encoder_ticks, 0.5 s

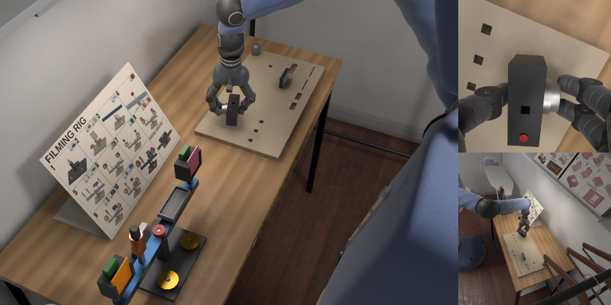R joints 103 45 -118 101 -70 5 111, 769 -325 88, 0 0 -100, 84 55 0, 46, tips 0 -35 176, 15 34 178, -15 34 177. Torso joints 714. Base. Camera 21 590 1156, 43 -52 -73, -77 -64 0
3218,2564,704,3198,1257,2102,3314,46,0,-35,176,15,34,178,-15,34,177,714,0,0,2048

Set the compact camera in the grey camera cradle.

3287,2531,720,3263,1215,2150,3211,31,0,-16,170,15,19,174,-15,19,174,713,0,0,2048
